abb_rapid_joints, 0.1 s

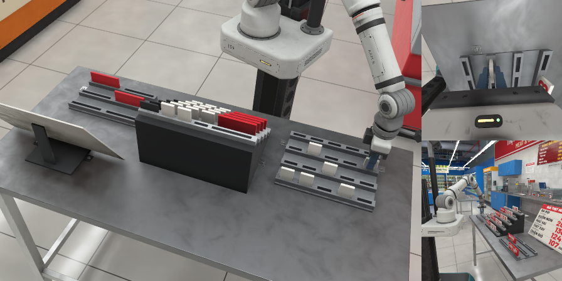R joints -67 57 75 0 48 137, 324 603 41, 1 0 -100, 94 35 1, 14. Torso joints 533. Base. Camera 1303 768 957, -56 -44 -70, -64 77 3
MoveAbsJ [-66.5,56.8,74.8,-0.5,48.1,136.6], vmax, fine, tool0;
g_MoveTo 14.3;
Set_torso [532.7];
Set_base [0.0,0.0,0.0];

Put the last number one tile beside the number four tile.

MoveAbsJ [-66.5,57.1,74.8,-0.5,47.8,136.6], vmax, fine, tool0;
Set_base [-0.1,0.0,0.0];
